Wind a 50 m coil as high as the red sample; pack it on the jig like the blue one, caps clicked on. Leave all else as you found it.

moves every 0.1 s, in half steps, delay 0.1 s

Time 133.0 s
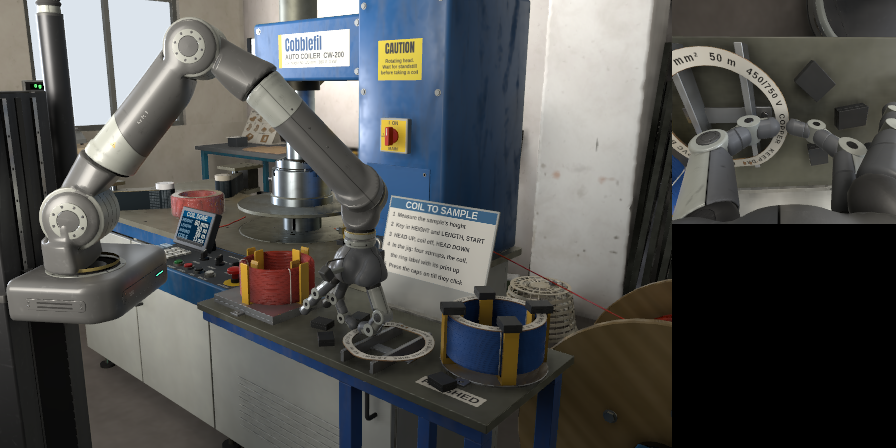C513 R512619527498600502431497573007t500482658i530623659m500512661r470622659e439486535

Rt500504499i500492506m500494498r500492506
Ri500492506r500492506
Ri500492505r500493505
R500498500i500494504r500493504
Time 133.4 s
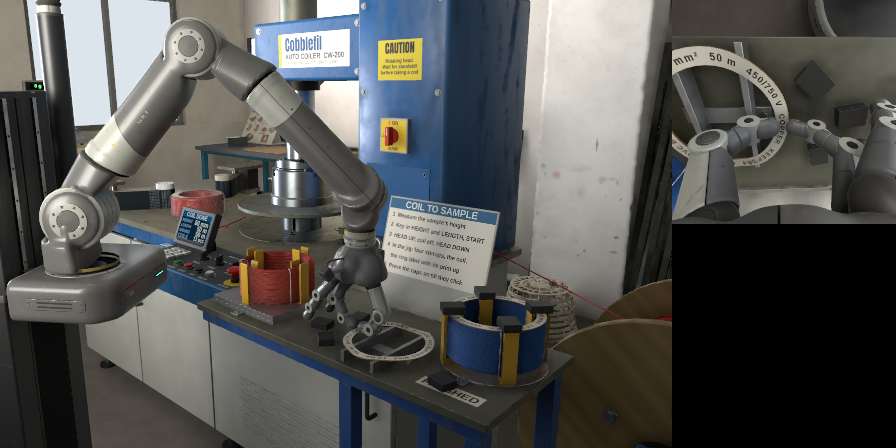C513 R512619527498600502431497573006t500483658i530613666m500512661r470613666e439486535

R500484500
R500464500i500497502
R500436500500506500500
R500414500500512500500
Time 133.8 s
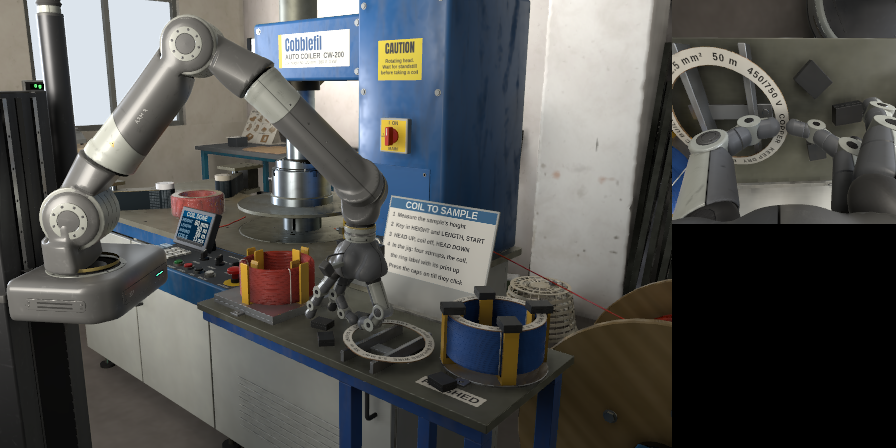C513 R512615527498600502431497573006t500483658i530607670m500512661r470606670e437484535

R500400500500514500500
R496402502500516502500
R490414517500518502500
R480432536500518502500
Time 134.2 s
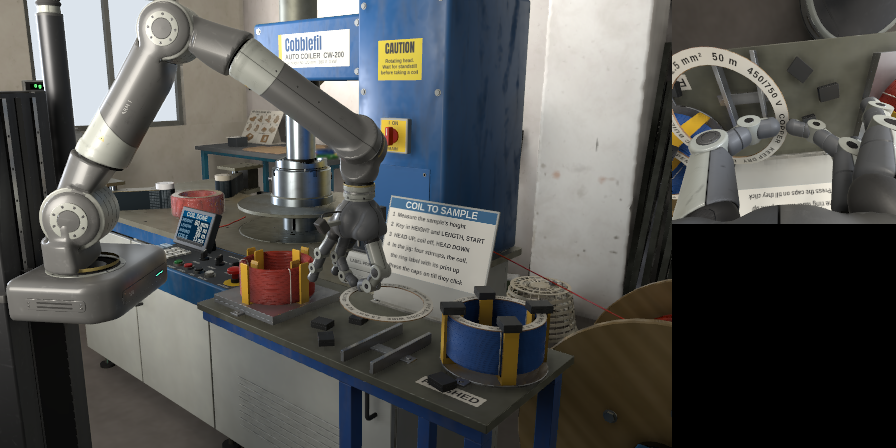C513 R512594527499600503439497580006t500483658i530605671m500512661r470606670e427478535

R464458562498520500500
R452486579498520500500
R447498588500520502500
R447500588502520502500
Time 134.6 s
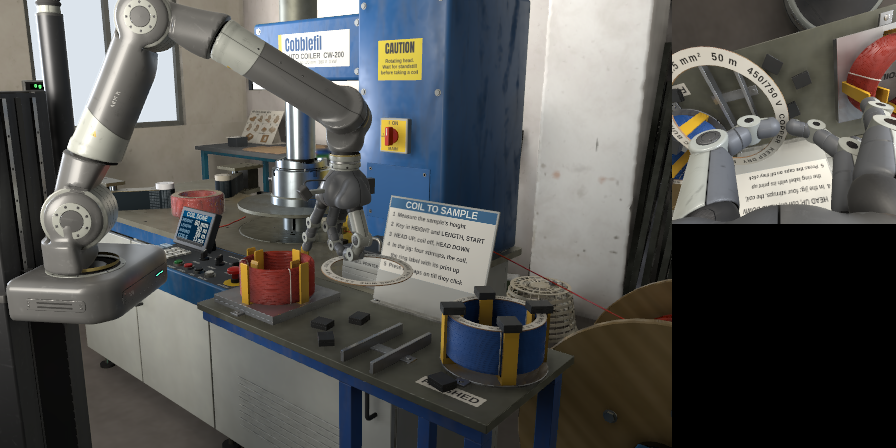C513 R505584539499600502452498588006t500483658i530605671m500512661r470606670e416472539

R447500588500518500500
R447500588500518500500
R447500588502518502500
R447500588502518502500
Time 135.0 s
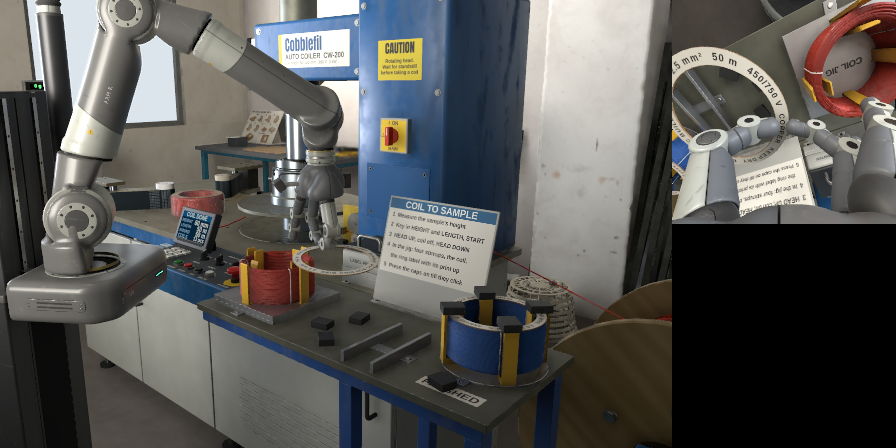C513 R493584559500600502466498594006t500483658i530605671m500512661r470606670e407469542

R449500586500520500500
R447500588500520500500
R447500588502518502500
R447500588502518502500
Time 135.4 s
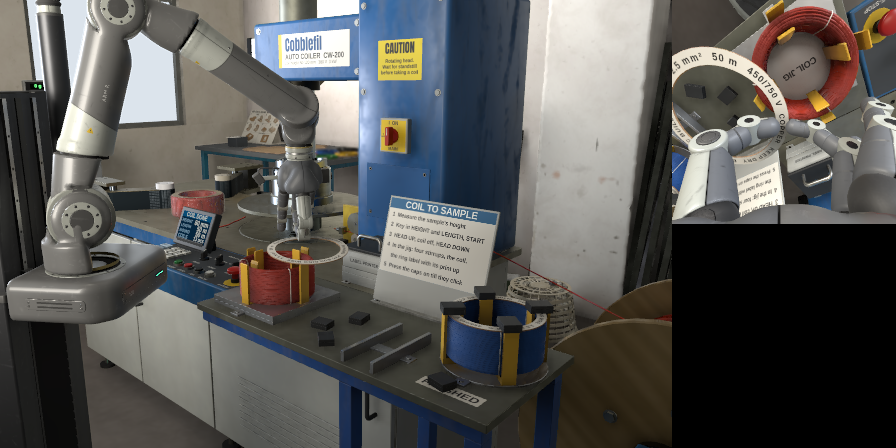C513 R481585579500600502481498598006t500483658i530605671m500512661r470606670e401468544

R450500584500518500500
R454500575500516500500
R467504554502512502500
R481506530502508502500
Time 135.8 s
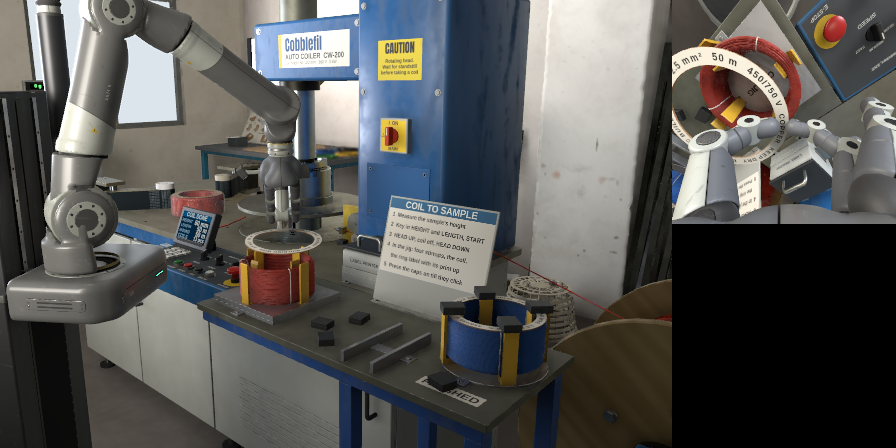C513 R469585597500600502494498600006t500483658i530605671m500512661r470606670e398468547

hold
R498502502
hold
hold
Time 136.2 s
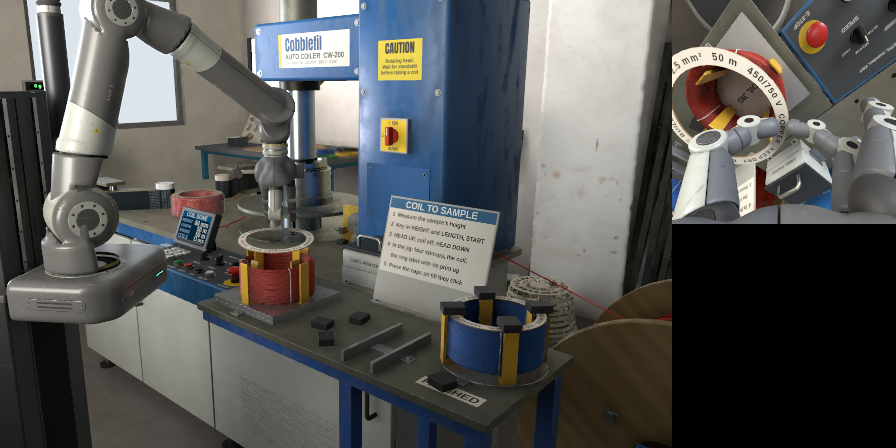C513 R467586601500600503498497600006t500483658i530605671m500512661r470606670e398468548

R500510500
R500520500500502500500
R502532500e508504515
R500538500
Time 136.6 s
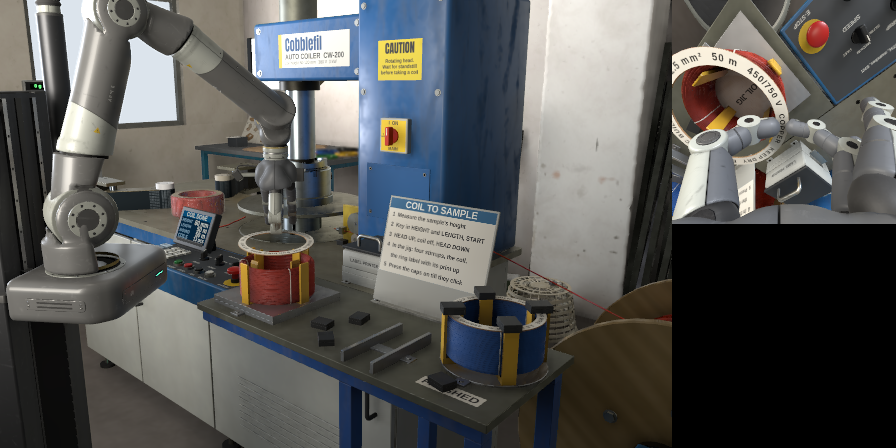C513 R467588602500600503499497600006t500483658i530605671m500512661r470606670e399468549

R498540502
R502536500
R500528498
R498520498
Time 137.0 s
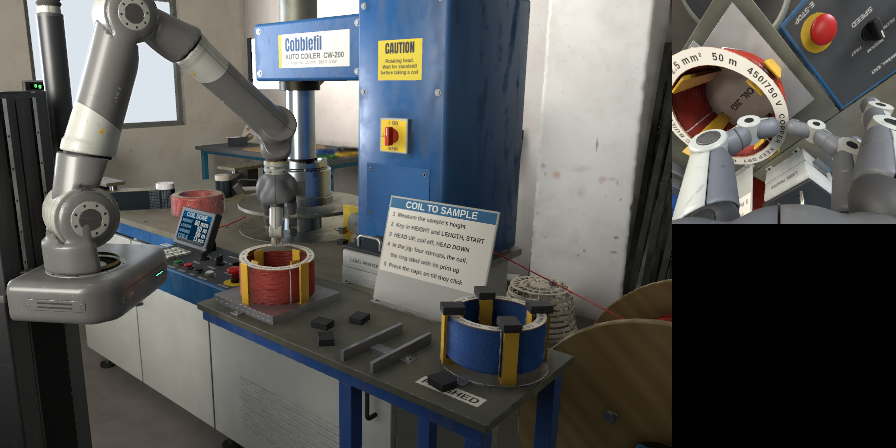C513 R467596602499600503499497600006t500483658i530605671m500512661r470606670e403470552

R500510500
hold
hold
Rt500501499m500497498
Rt500501500m500499500
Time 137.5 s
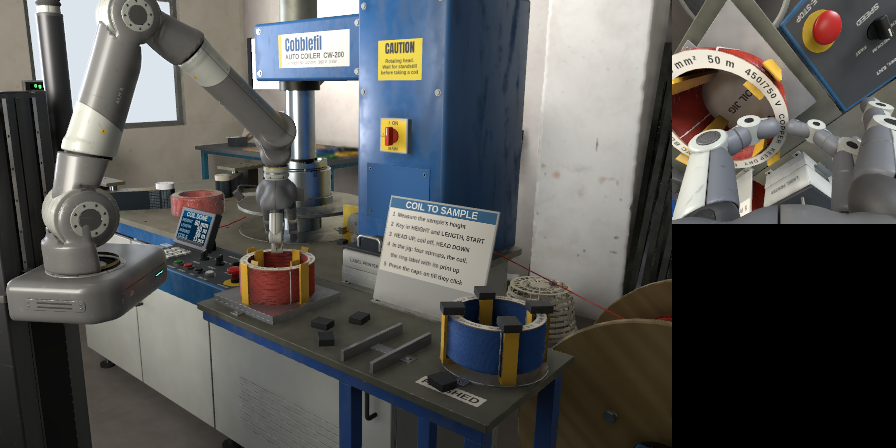C513 R467599602500600503499497600006t500483658i530605671m500512660r470606670e404470553

Rt500498500m500502500
Rt500497500m500503500
Rt500495500m500505500
Rt500492502i500505497m500509501r500505497
Rt500491502i500512492m500507500r500511493
Rt500492502i500515490m500504500r500514490
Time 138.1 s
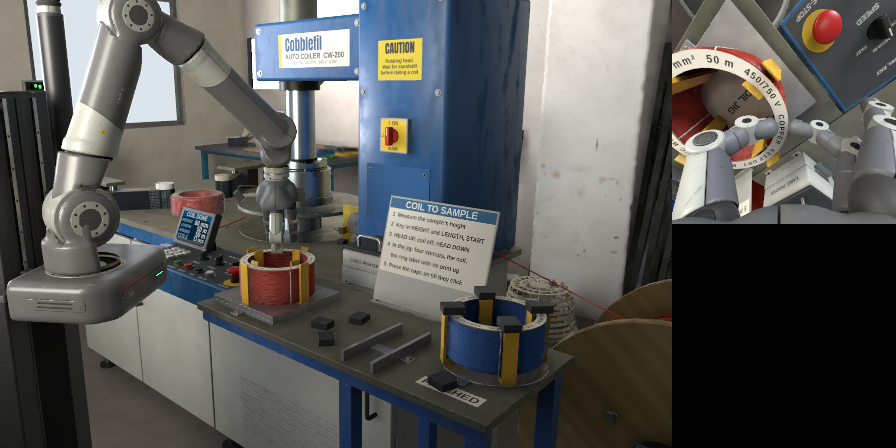C513 R467599602500600503499497600014t500480657i530606671m500517660r470607670e404470553

Rt500493502i500512491r500511492
Rt500501500i500508494r500508494
Rr500505496
Rt500504500i500502498
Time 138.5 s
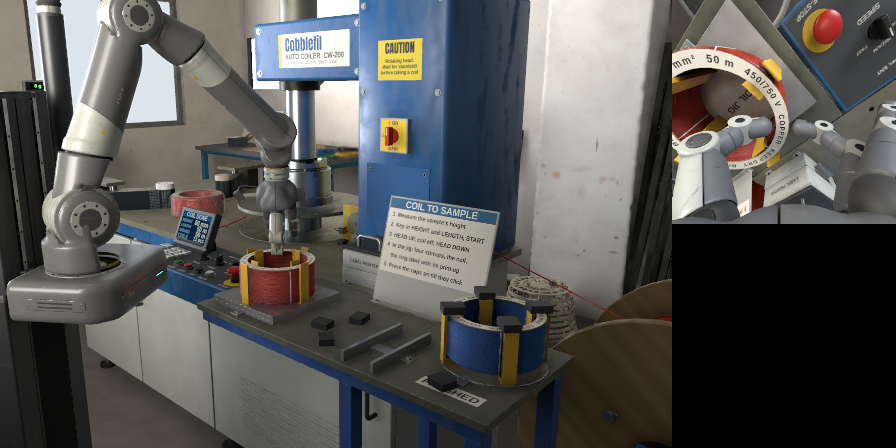C513 R467599602500600503499497600025t500473658i530622659m500521660r470621660e404470553

R500494500t500502500i500502498r500502499
R500484500i500503497
R502468496i500504496
R507450489
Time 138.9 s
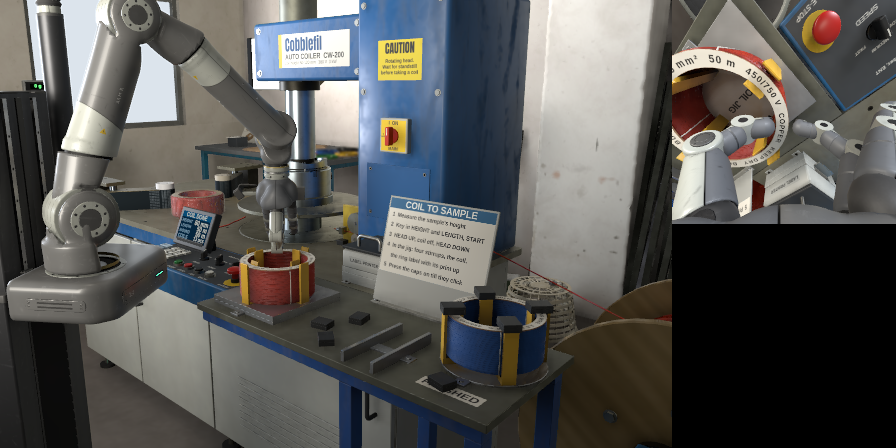C513 R467598602500600503499497600022t500476658i530622660m500521660r470625657e403470553

R514444478r500501499
R523450467i500504496
R525462465i500503497
R517476474
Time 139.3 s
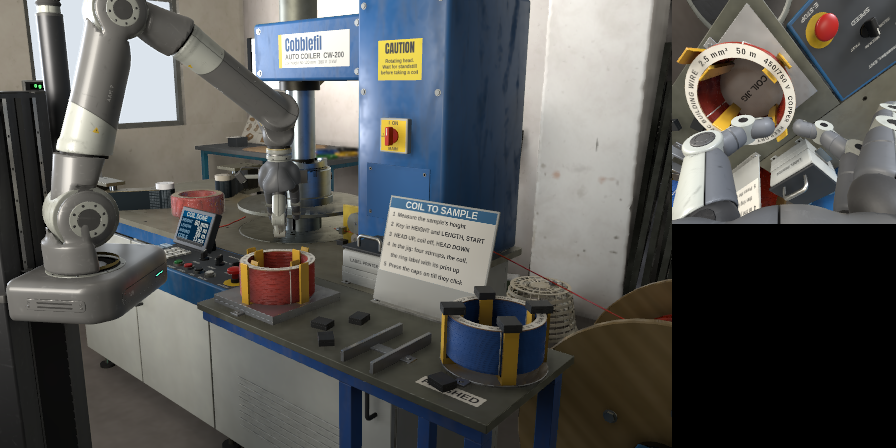C513 R470587597500600503499497600021t500476658i530622660m500521660r470623658e399468548

R509488487
R504496496
Ri500503497
hold
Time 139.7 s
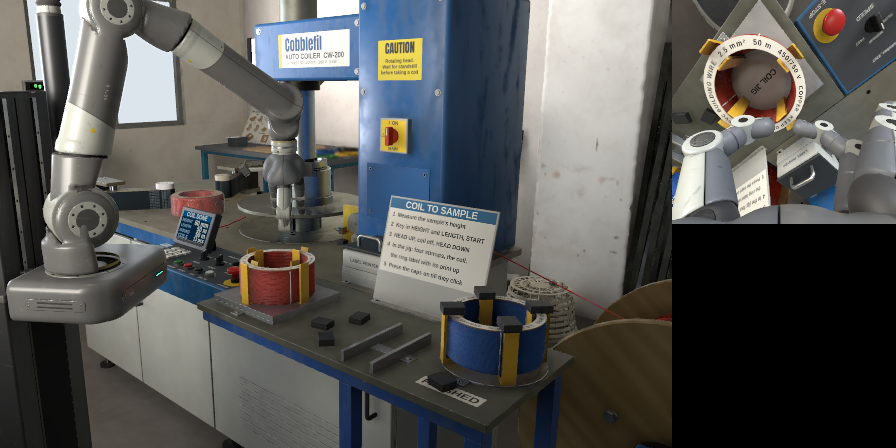C513 R473583593500600503499497600021t500476658i530621660m500521660r470623658e398468546

R500500500
Rt500498503i500502498m500502503r500500499
Rt500484513i500495504m500517513r500493505
Rt500459521i500489508m500542520r500485511
Rt500446516i500481512m500556514r500479513
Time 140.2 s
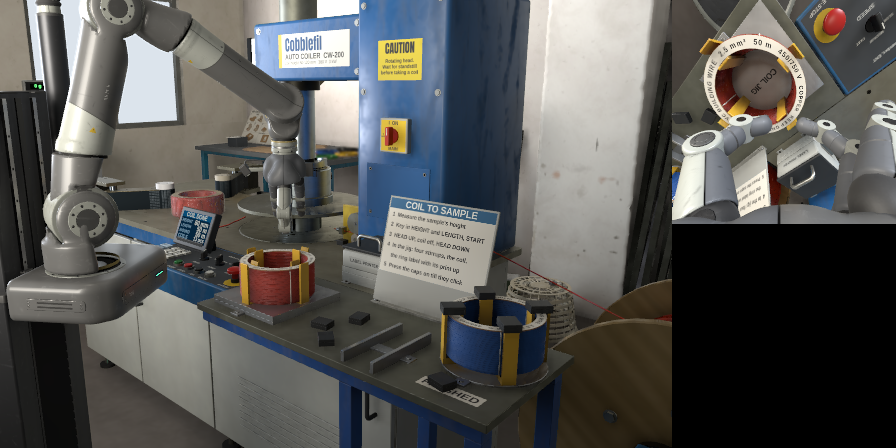C513 R473583593500600503499497600040t500468667i530615665m500532670r470616665e398468547

Rt500448505i500478511m500549504r500484509
Rt500470498
Rt500483496m500513497r500500499
Rt500492497r500504497
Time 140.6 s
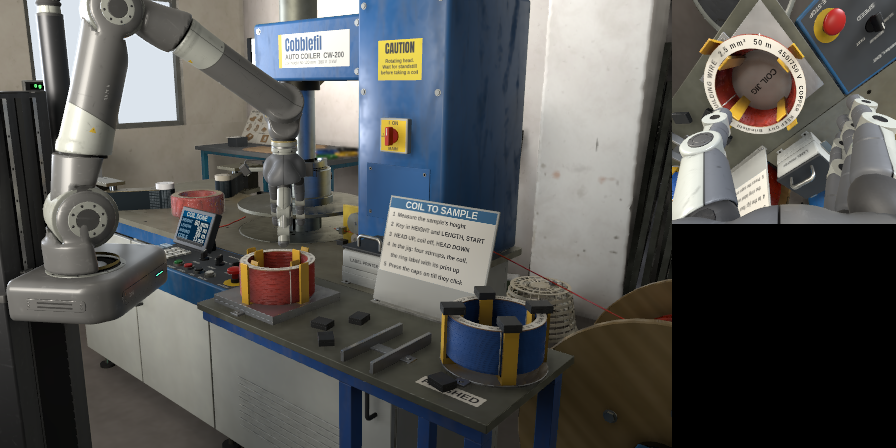C513 R473583593500600503499497600151t500413678i530590679m500588679r470591680e398468547

Rm500502499r500504497
R504500496500502500500t500506499i500492500m500492500r500492498
R513500487500504500500t500511500i500488500m500488500r500489498
R522500476500506500500t500511500i500489500m500489500
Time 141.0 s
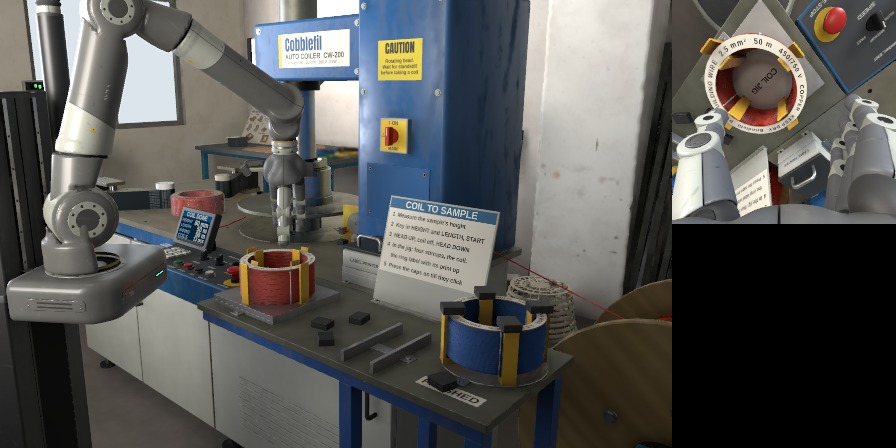C513 R473583593500600503500497600149t500413676i530585679m500585679r470584682e398468547

R531500467500510500500t500509499i500490499m500490499r500496497
R540500458500512500500t500507499i500490499m500490499r500492498
R547500449500514500500t500506499i500489499m500489499r500490499
R551498446500514498500t500507500i500488500m500488500r500489500
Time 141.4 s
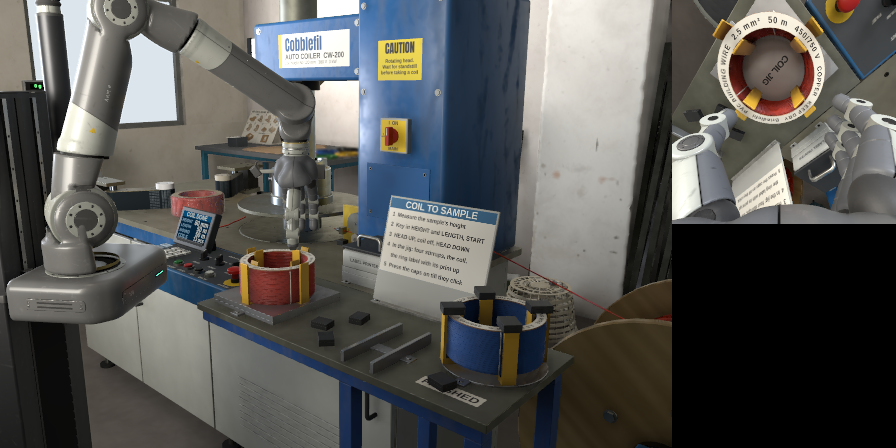C513 R481583584500600503508497600123t500424676i530570678m500570678r470572678e401468546

R551500446500514498500t500507500i500487500m500487500r500488500
R550500444500516500500t500508500i500487500m500487500r500488500
R550500444500516500500t500509500i500488500m500488500r500488500
R550500444498516500500t500509500i500488500m500488500r500488500
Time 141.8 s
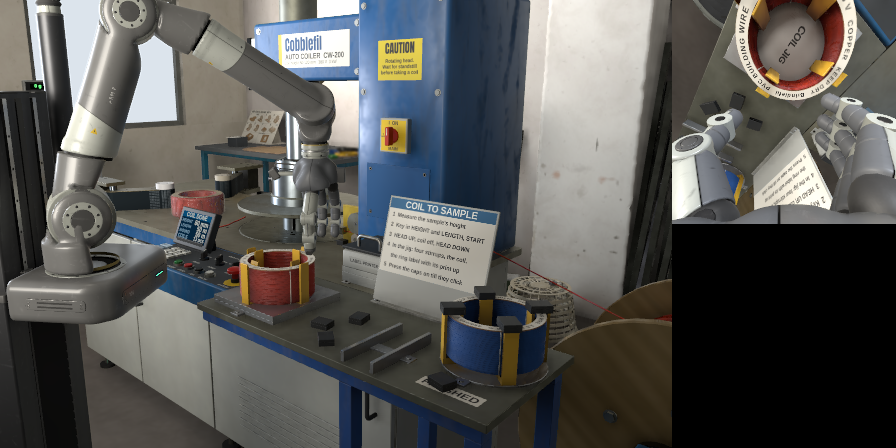C513 R493583572500600503519497598100t500432676i530555678m500555678r470558678e406470546

R553500446498516500500t500510500i500495500m500495500r500488500
R553502446500516498500t500511500i500495500m500495500r500495500
R549504447500514498500t500511500r500496500
R547510447500514498500t500511500
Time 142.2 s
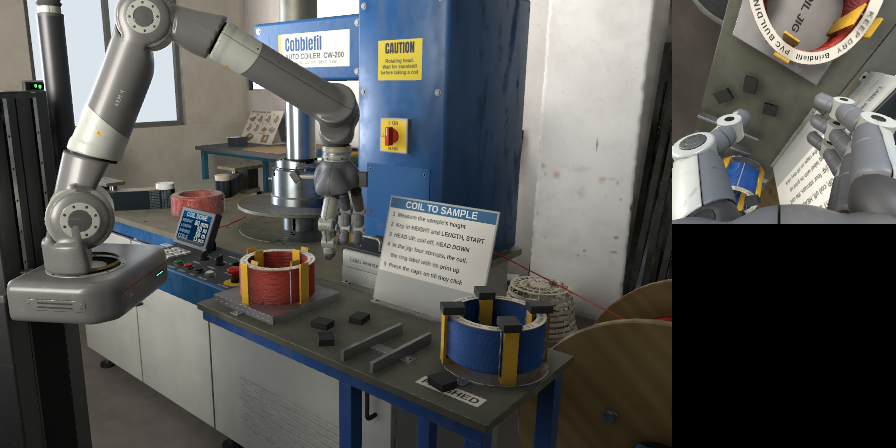C513 R504583560501600503531497595080t500443676i530547678m500547678r470547678e414472546

R547518451500516500500t500501500
R538534460500518500500t500507500i500495500m500495500r500494500
R522554478500516498500t500501500i500499500m500499500r500499500e533518513
R509566491498514498500t500509499i500496500m500496500r500497500
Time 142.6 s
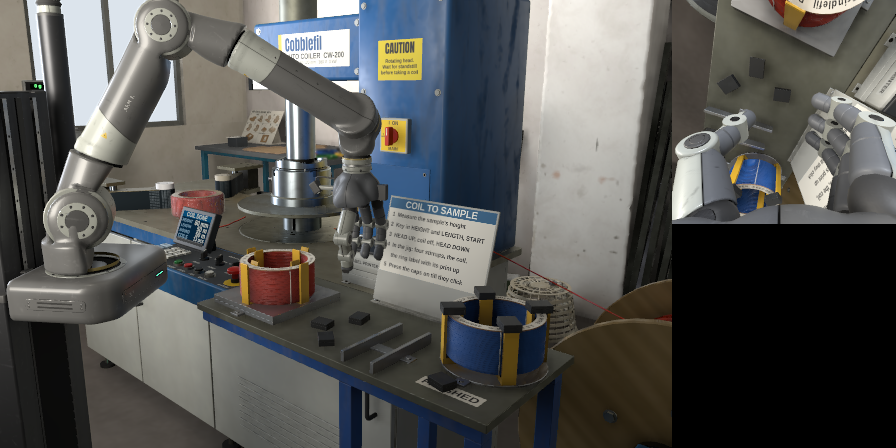C513 R513589550501600503543497590070t500450676i530543678m500543678r470543678e423476545

R504570496498512498500t500502500i500502500m500502500r500502500
R502568496500510498500
R500560498500508500500
R500548500
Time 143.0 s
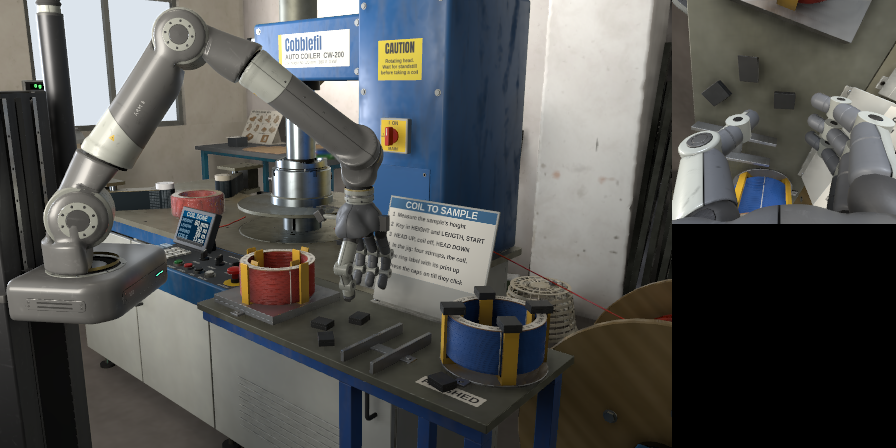C513 R514605549501600502551498586067t500453676i530544678m500544678r470544678e430481548

R500536500
R498520500
R498508500
hold
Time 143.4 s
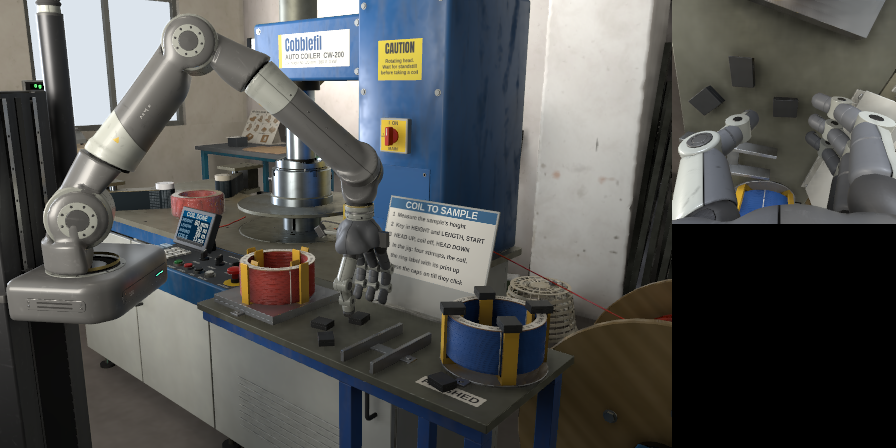C513 R514611549501600502551498586068t500453676i530545678m500545678r470544678e434483549

hold
R498506502t500504500i500496500m500496500r500496500
R498514504t500512500i500488500m500488500r500488500
R498522504t500512500r500488500
R498528502502502500500t500512500i500488500m500488500r500488500
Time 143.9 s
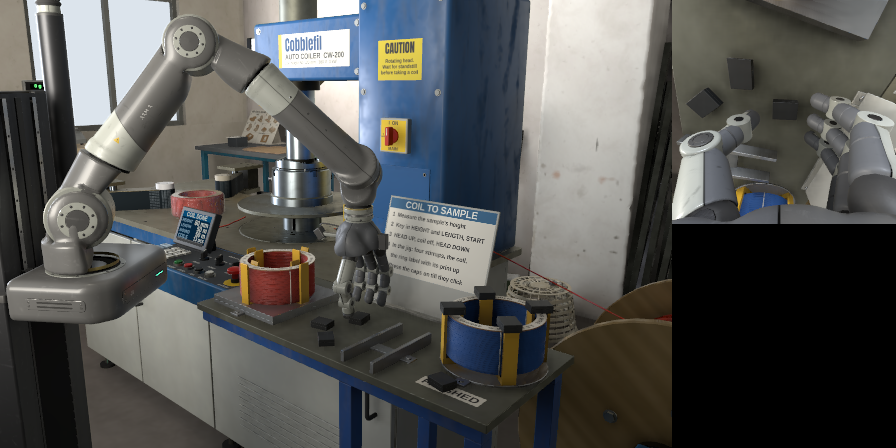C513 R514613550501600502551498586061t500456676i530540678m500540678r470540678e435484549

R498526500t500501500i500499500m500499500r500499500
R500518500500500498500t500505499i500498500m500498500r500498500
Rt500504500i500497500m500497500r500496500
R500502500t500505500i500495500m500495500
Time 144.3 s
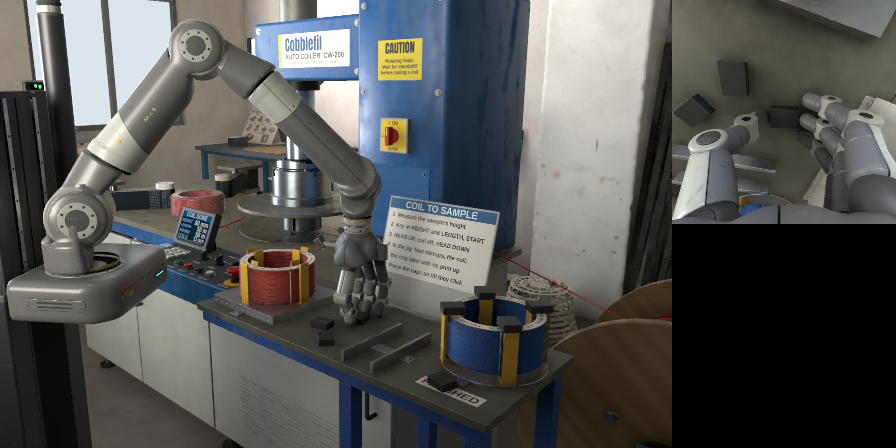C513 R514618550501600502552497585044t500465676i530532678m500532678r470532678e437486549

Rt500505500i500495500m500495500r500495500
Rt500502500i500499500m500499500r500499500
Rt500506498i500499499m500497499r500498499
Rt500510497i500497499m500495499r500497499
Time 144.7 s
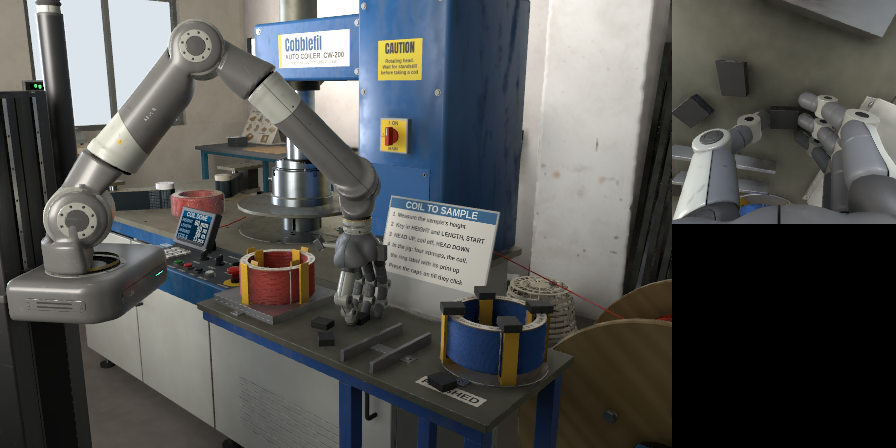C513 R514619550502600502552497585037t500469676i530527678m500529678r470527678e437486549

R500498500t500511497m500494498r500496499
R500484500t500510497i500496499m500492498r500496499
R500464500m500490497r500496499
R500434500500502500500m500488498
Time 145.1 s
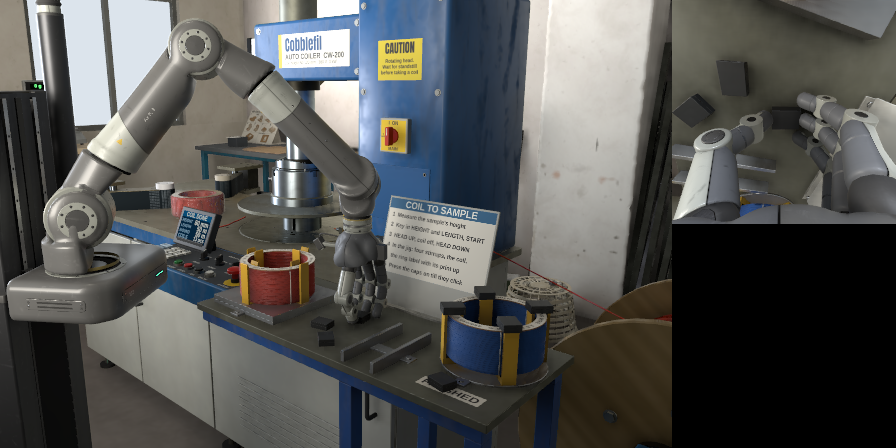C513 R514617550502600502552497585035t500473675i530525677m500531678r470523677e436485549

R498412500500504500500t500506499i500499500r500499500
R498400504500506500500t500505499m500489498
R493400511500508502500m500491498r500501501
R477416531500510502500t500504499i500501501m500492498
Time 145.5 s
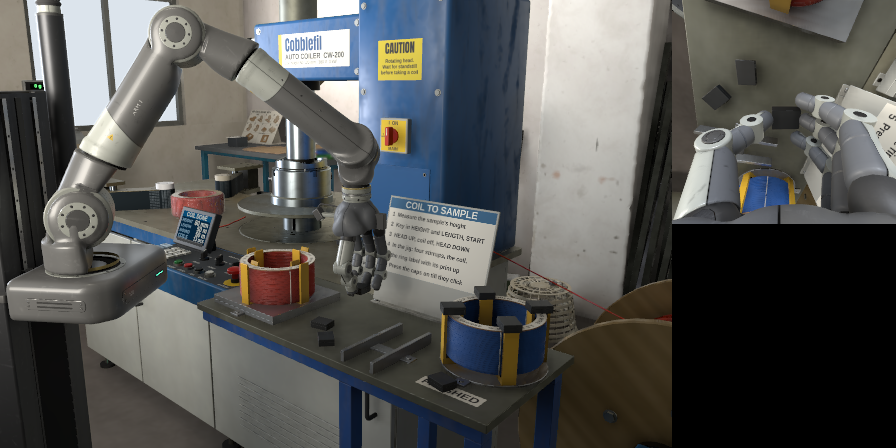C513 R514599551503600502554497584035t500473675i530523676m500531679r470521676e427479547

R461436552500510500500r500501500
R447464572498508500500t500503499m500493498r500501500
R442486580498508502500t500502499i500501500
R440500583500508502500t500502500r500502500
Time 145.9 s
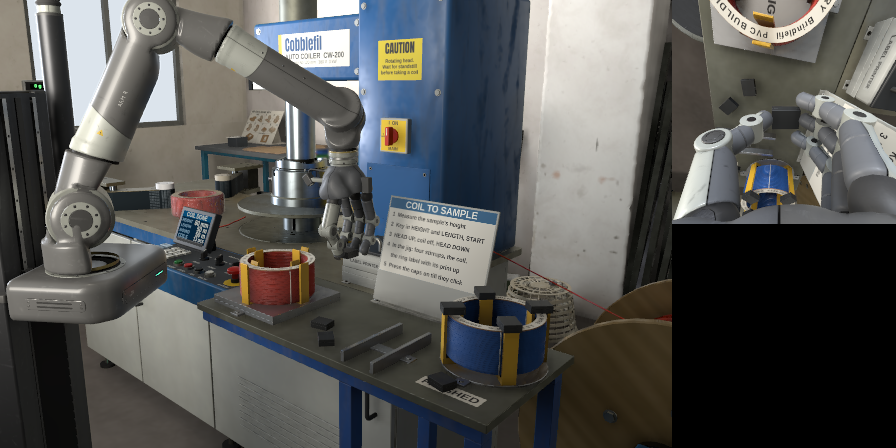C513 R506585561503600502560497580035t500472675i530524677m500531679r470522677e415473548

R439502585500508502500m500492498
R439500585500508500500t500504499r500501500
R440500583500508500500t500506499r500499500
R444500578502508502500i500499500
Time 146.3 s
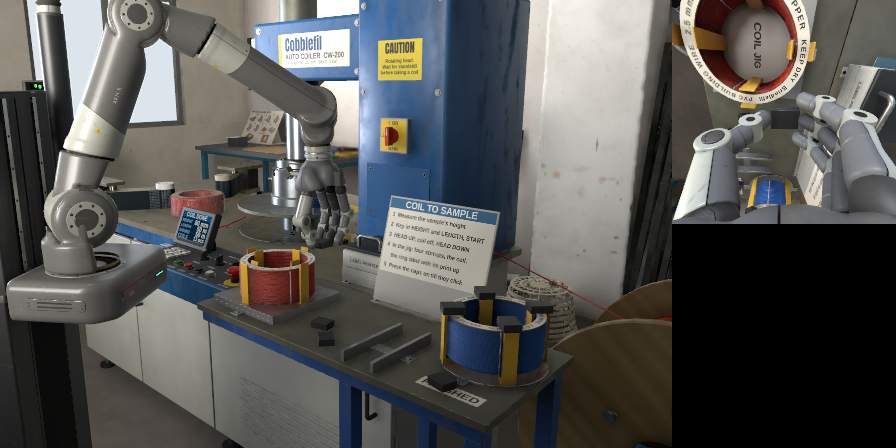C513 R492585580503600501565497576036t500471676i530524677m500530678r470524677e407470550

R449502570502506502500
R467510546500504500500
R484520522
R495516507t500504499i500501500m500494498r500501500
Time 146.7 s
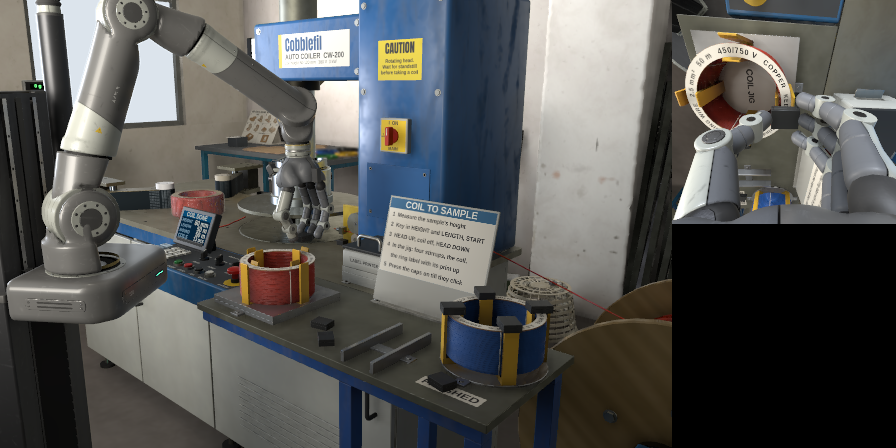C513 R481586595503600501569497572035t500471676i530524677m500530678r470523677e403470552

Rt500503499
Rt500502499
Rm500494499
Rt500504499m500493499e497500506
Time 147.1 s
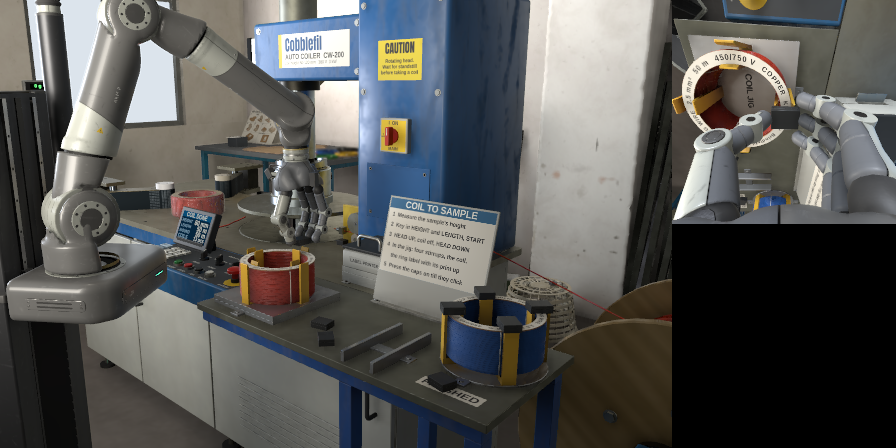C513 R480588595503600501569497572036t500471676i530524677m500530678r470524677e404470553

R500506498t500506498i500499500r500499500
R500514498502500500500t500507498m500492498
R502516498
R500514500t500506499
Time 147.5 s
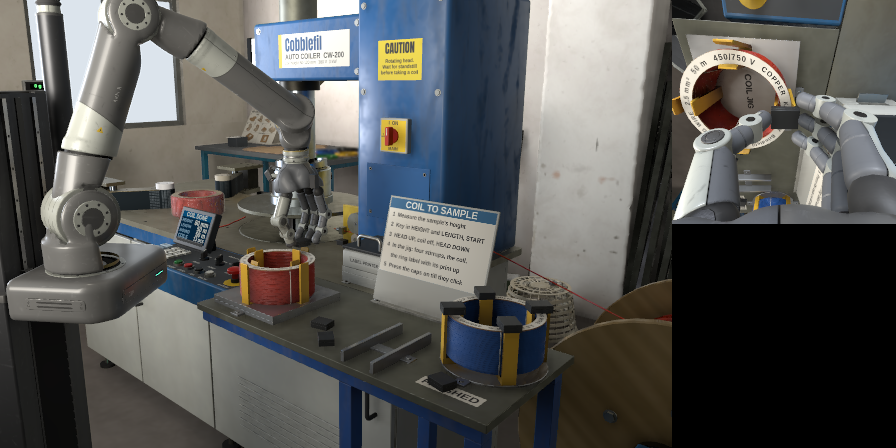C513 R481589595503600502569497572035t500471676i530524677m500530678r470523677e404470554

R498514500500500498500
R500512500t500505499m500493498
R500506498t500504499i500501500
Rm500494498r500501500
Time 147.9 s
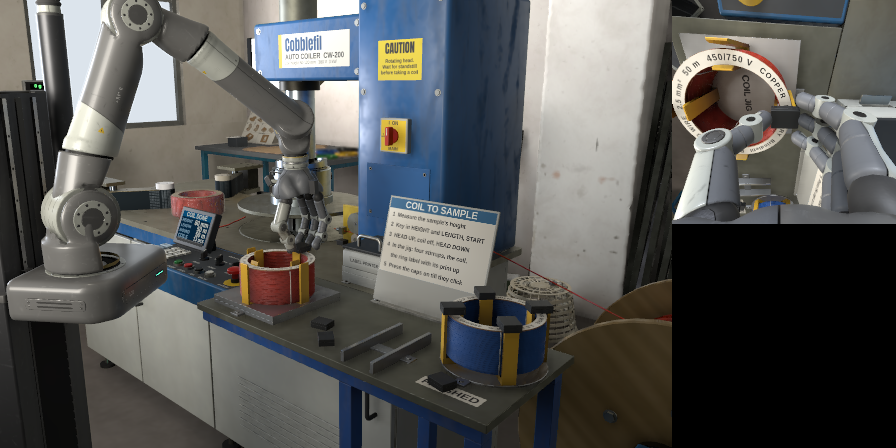C513 R481592595503600502569496572035t500471676i530524677m500530678r470523677e405470554

Rt500503499
hold
Rm500494499
R500500500t500501500m500498500
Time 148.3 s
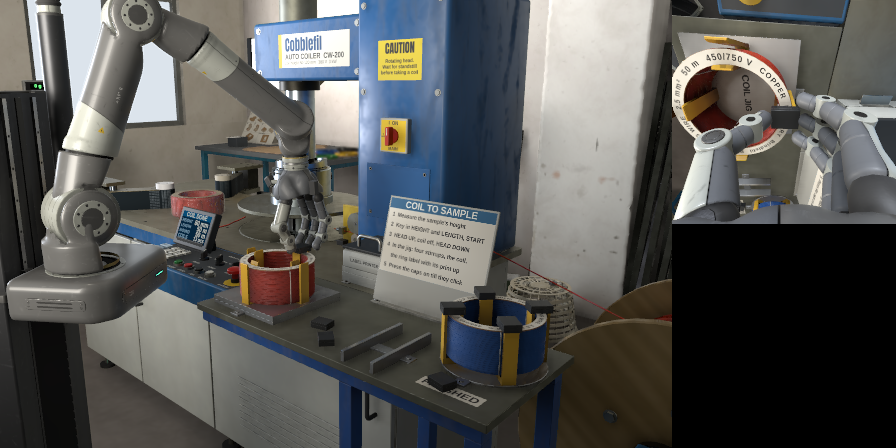C513 R481592595503600502569496572036t500471676i530525677m500530678r470524677e405470554

Rt500499500i500501500m500501500
Rt500498500i500502500m500502500r500502500
Rt500497500i500504500m500503500r500504500
Rt500496500i500505500m500504500r500505500
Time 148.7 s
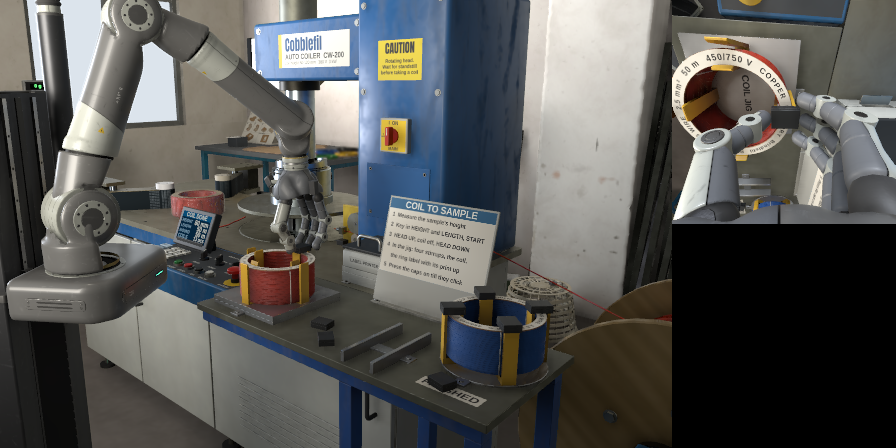C513 R481592595503600502569496572038t500470676i530525677m500532678r470524677e405470554

Rt500491500i500510501m500508500r500511501
Ri500509501m500504500r500510501
hold
Rr500504500
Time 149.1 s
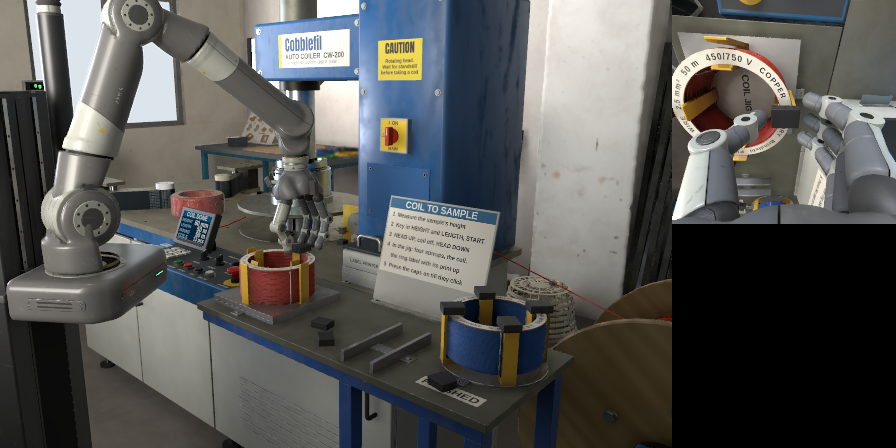C513 R481592595503600502569496572052t500463676i530534678m500538678r470534678e405470554

Ri500502500
hold
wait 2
R500498500
R500488500
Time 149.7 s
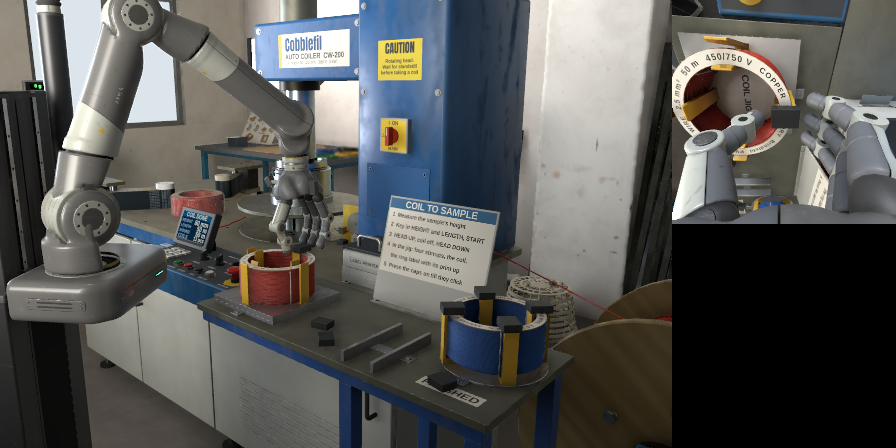C513 R481592595503600502569496572054t500460676i530538678m500538678r470538678e405470554

R502476500
R507472507
R514478515
R527488527
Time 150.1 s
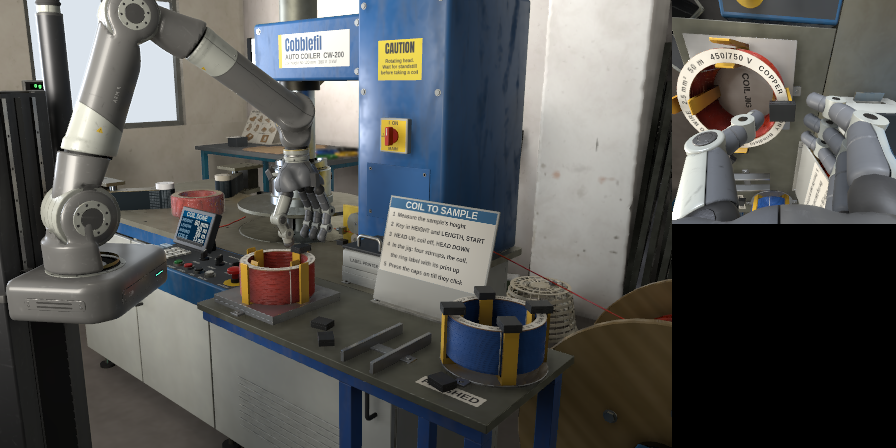C513 R482587596504600502569496572054t500460676i530538678m500538678r470538678e404470553

R534498533
R525510526
R511520513
R504526504
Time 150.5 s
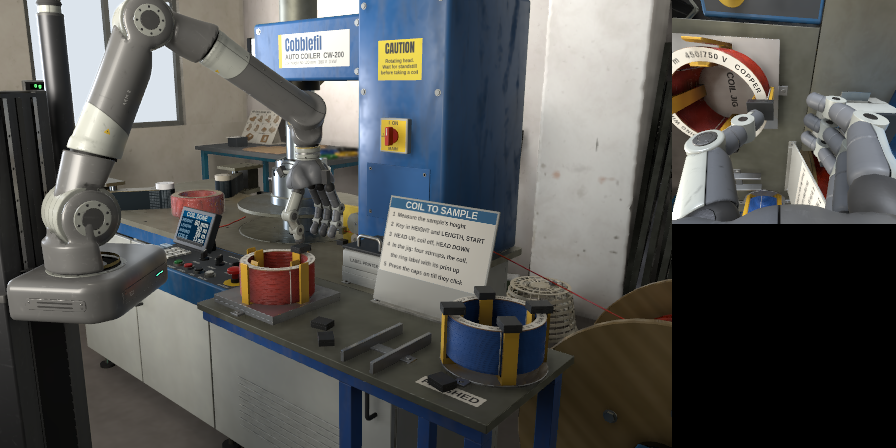C513 R487588602503600502569497572054t500460676i530538678m500538678r470538678e409472558

R502528500
R500536500
R500542500
R502542500502500498500
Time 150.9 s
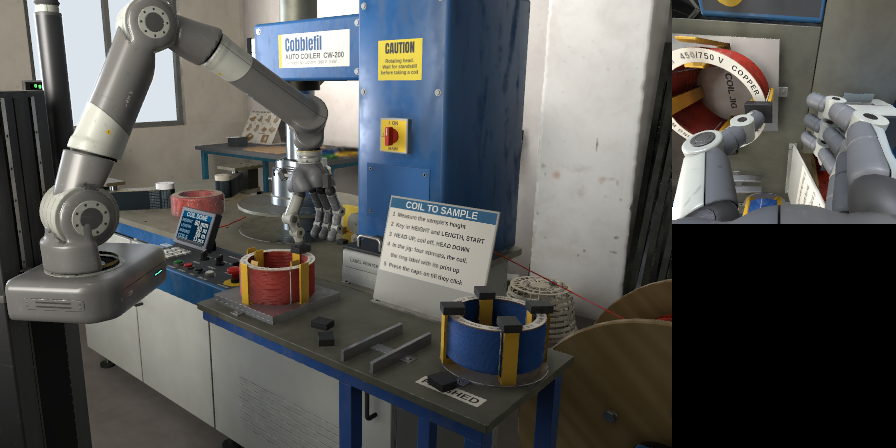C513 R487590602502600501569498572054t500461674i530538678m500538678r470538678e411473560

hold
Rt500498503
hold
R500536500t500495504i500503500m500502500r500503500
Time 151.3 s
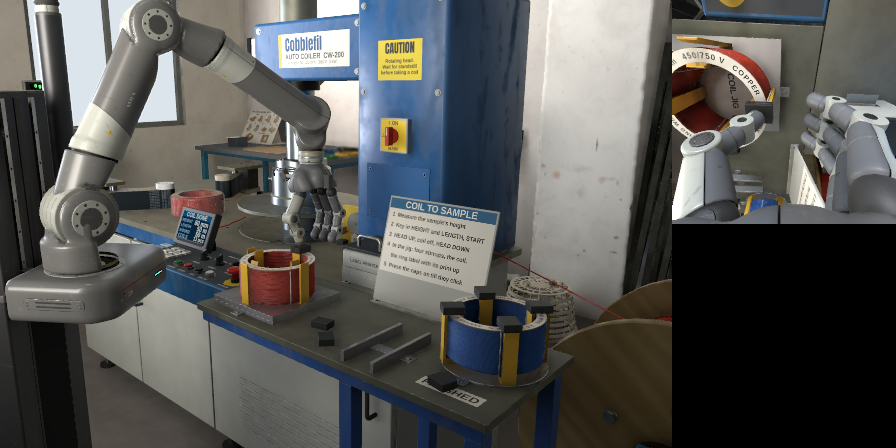C513 R487590602500600499570501572054t500461674i530538678m500538678r470538678e412475561

R500522500
R500504498t500494504i500502500r500502500
R499482494t500494503
R501466486
R504468459506498495500t500500499
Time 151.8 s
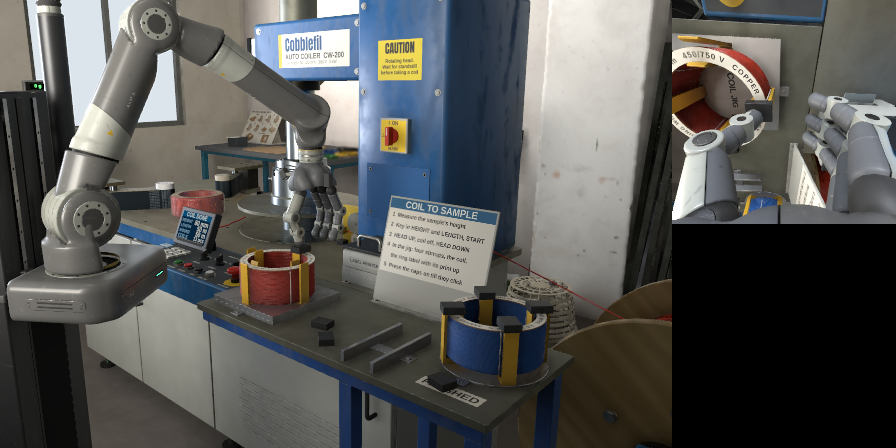C513 R488589602501600500569500572060t500456677i530540678m500540678r470540678e410474559

R507486431504494498500t500502498
R510498408502492500500
R513500398500492500500
R513500396498492500500
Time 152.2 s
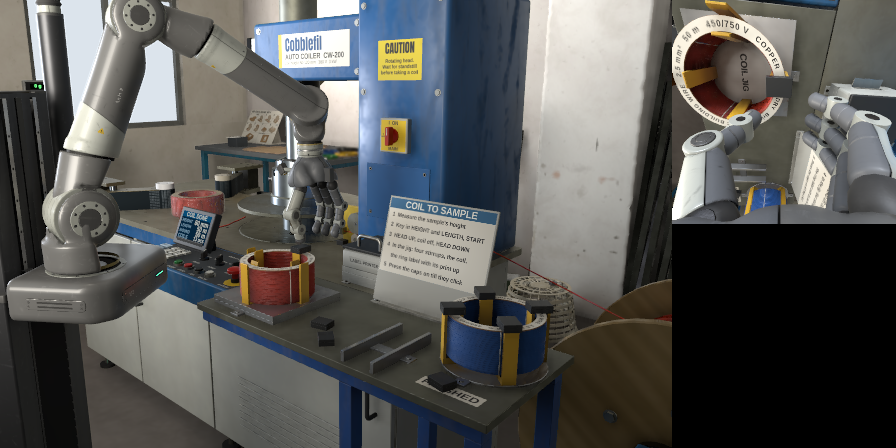C513 R489585588503600502567496575059t500457676i530540678m500540678r470540678e406470552

R511502396498492500500
R511500396500494500500
R511502396500494502500
R513508398498492500500
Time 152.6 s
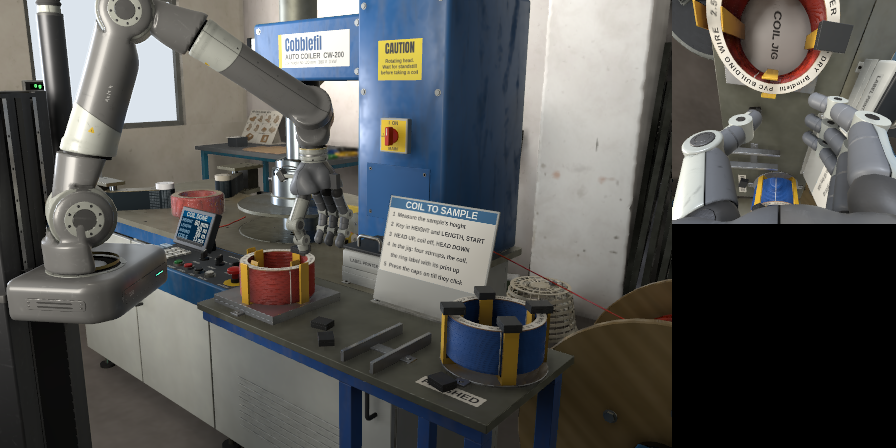C513 R492585565503600503562496578059t500457676i530540678m500540678r470540678e405469545

R512518404498492500500
R509546431498492500500e528510501
R506576459498494500500e544516514
R503594486498494500500
